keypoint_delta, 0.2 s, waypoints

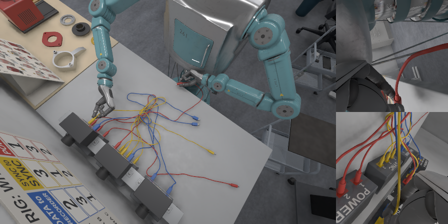R -291 675 240, -63 24 -74, 77 12 -62, 0, tips 10 41 123, 18 47 123, 7 43 65. L 102 766 478, -82 55 -19, 22 0 -98, 1, tips 15 -36 124, 16 -59 124, 6 -45 63. Base. Camera 809, 4 93 37, 100 -4 0

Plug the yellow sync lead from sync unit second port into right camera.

R501498499500499499500499499t506496501i499510502m500500502 L500500500500500504502500495t501491497i502510497m500500500 B500500500
